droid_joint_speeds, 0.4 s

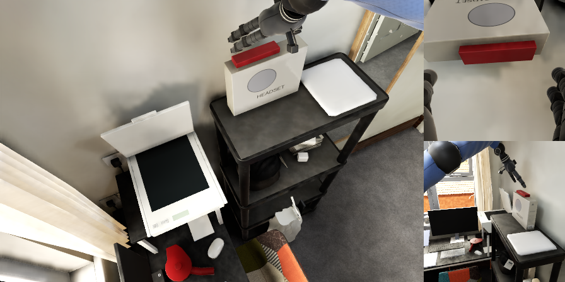R joints 125 6 -97 61 -84 0 62, 1010 54 559, 60 -2 -80, 12 99 7, 152, tips 0 -92 176, 15 90 178, -15 91 178. Torso joints 867. Camera 436 393 1080, 52 -12 -84, -38 -92 -10

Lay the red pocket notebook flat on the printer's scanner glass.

[0.04, -0.02, -0.39, 0.06, 0.38, 0.23, 0.03, 0.00, 0.000, 0.000, 0.000, 0.000, 0.000, 0.000, 0.000, 0.000, 0.000, 0.000]
